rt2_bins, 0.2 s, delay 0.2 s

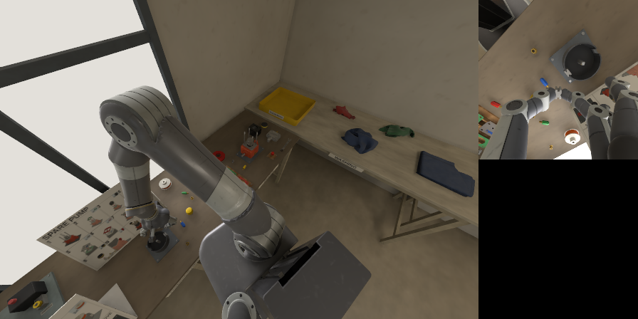R 391 284 954, 3 3 -100, 47 88 4, 6, tips 0 -16 176, 30 94 176, 0 14 178, -30 97 176. Base. Camera 0 112 1786, 48 -35 -80, -59 -81 0

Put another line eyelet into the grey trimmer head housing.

0 123 155 125 129 126 174 255 128 128 128 128 128 128 128 128 128 128 128 128 128 128 128
